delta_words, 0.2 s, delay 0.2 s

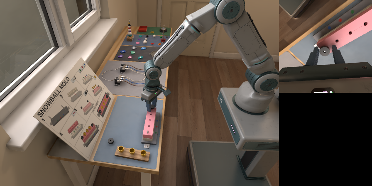R 44 669 681, 0 100 0, -63 0 -78, 36. Base. Camera 740, -2 64 76, 100 3 0

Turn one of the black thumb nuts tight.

R right 0 ccw 52 B500500500
